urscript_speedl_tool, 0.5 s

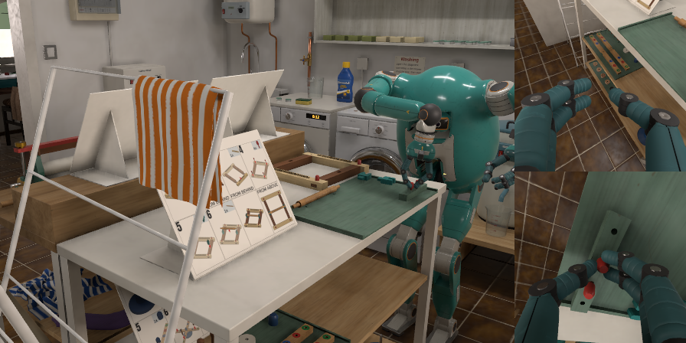R 519 526 1625, -13 99 2, -96 -13 26, 4, tips 0 -11 144, 12 10 146, -12 11 146. L 647 425 1345, -76 59 -28, -34 1 94, 20, tips 0 19 145, 12 -18 146, -12 -18 146. Base. Camera 577, 0 29 96, 100 0 0

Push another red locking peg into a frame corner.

speedl(in_tool([-0.006, 0.057, -0.119, 0.00, 0.02, -0.10]), a=5) # right
rq_move(255) # right
set_thumb([0.000, 0.000, 0.000]) # right
set_index([0.000, 0.000, 0.000]) # right
set_middle([0.000, 0.000, 0.000]) # right
speedl(in_tool([0.001, 0.000, 0.000, 0.00, 0.00, 0.00]), a=5) # left
rq_move(214) # left
set_thumb([0.000, 0.000, 0.000]) # left
set_index([0.000, 0.000, 0.000]) # left
set_middle([0.000, 0.000, 0.000]) # left
set_base([0.000, 0.000, 0.000])
